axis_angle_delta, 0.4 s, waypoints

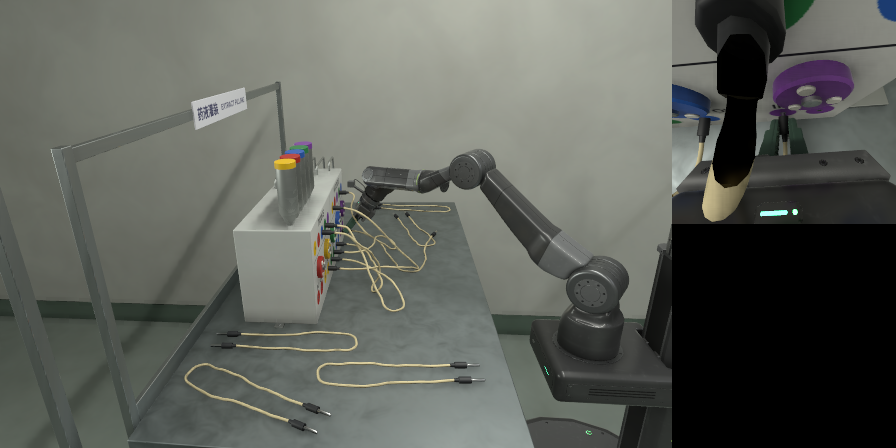R 740 -452 69, 61 1 -80, 1 -100 -1, 13. Base. Camera 546 1106 686, 14 -92 -36, -99 -13 -5

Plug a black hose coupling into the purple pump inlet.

position: 2.0 -0.1 0.2; rotation: -0.30 -0.90 -0.32 1.8; gripper: 0.0
base: 0.0 0.0 0.0
